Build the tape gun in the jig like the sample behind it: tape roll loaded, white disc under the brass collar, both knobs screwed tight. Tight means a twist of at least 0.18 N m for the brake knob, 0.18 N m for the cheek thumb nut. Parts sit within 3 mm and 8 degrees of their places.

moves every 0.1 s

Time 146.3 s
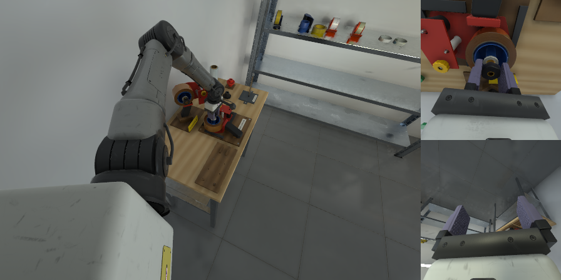C554 R612595200506599510403508477094e558555133 L505674417500600500437500422033e465565384 E586554

L500500500500550500500
L500500500500551500500
L500500501500551500500
L500500501500551500500
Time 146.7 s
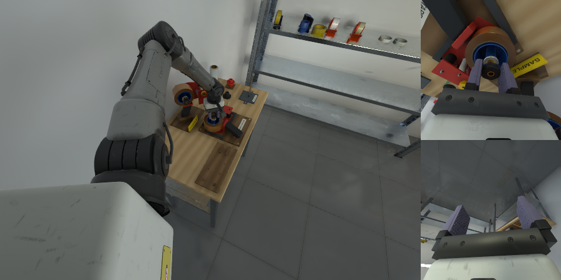C554 R612595200506599510403508477094e558555133 L505675417500600500401500485033e464565384 E586554

L500500500500550500500
L500500500500550500500
L500500500500551500500
L500500500500548500510
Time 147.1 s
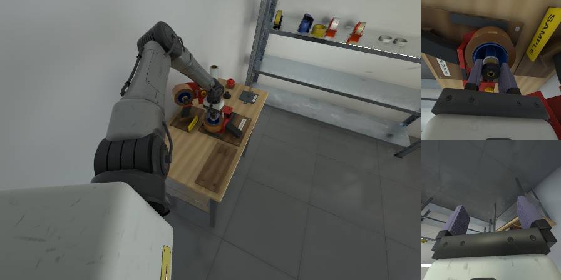C554 R612595200506599510403508477094e558555133 L505675417500600500417500556033e464566384 E586554

L500500500500532500500
L500500500500511500500
L500500500500484500500
L500500500500462500500
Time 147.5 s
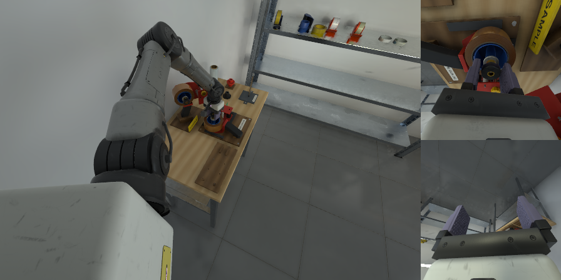C554 R612595200506599510403508477094e558555133 L505675417500600500418500557043e463566384 E586554

L500500500500451500500
L500500501500449500500
L500500501500450500500
L500500500500450500500
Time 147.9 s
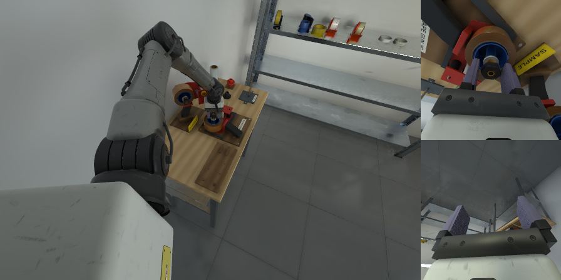C554 R613594199506599510403508475094e560554130 L502674413500600500401500485043e462565379 E586554

L500500499500450500500
L500500500500450500500
L500500500500450500500
L500500500500449500500
